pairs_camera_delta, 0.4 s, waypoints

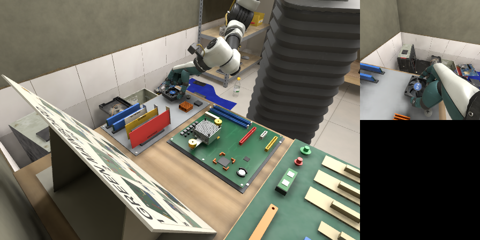R -26 -106 814, -38 88 28, -66 -47 58, 36, tips 16 11 124, 15 80 125, 7 44 65, -10 41 58, -21 40 53. Base. Camera 441, 1 -78 -62

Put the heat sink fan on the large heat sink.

position x=+27 y=+7 z=-72 rotation rx=+0.1 ry=-1.4 rz=-0.7 grip=-15 thumb thumb_x=+1 thumb_y=+19 thumb_z=-2 index index_x=+1 index_y=-18 index_z=-3 middle middle_x=+0 middle_y=+1 middle_z=-3 ring ring_x=-1 ring_y=+1 ring_z=-1 little little_x=+0 little_y=+1 little_z=-2 | base forward=+0 left=+0 turn_left=+0.0
